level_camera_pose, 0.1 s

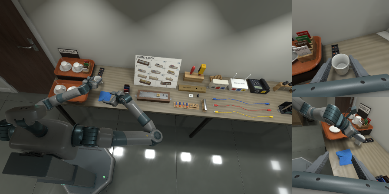R -248 1275 700, -66 63 41, 51 -3 86, 85. L -379 1351 944, 22 53 82, 97 -1 -26, 64. Base. Camera 1427, 5 87 49, 100 -6 0
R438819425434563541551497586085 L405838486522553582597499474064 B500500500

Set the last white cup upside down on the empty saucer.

R436818424429562535534486593085 L406833484532561572594486470054
